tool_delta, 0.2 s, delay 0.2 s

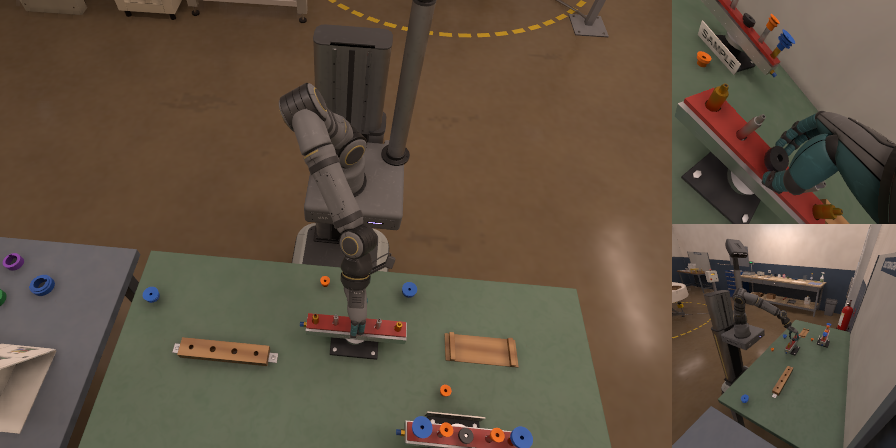R 64 991 373, -1 100 0, -6 0 -100, 32, tips 12 16 104, 18 61 105, 4 61 105. Base. Camera 1109, 1 84 55, 100 -1 0

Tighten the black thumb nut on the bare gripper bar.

R500501499500501498497t502503500i500497500m500498500 B500500500
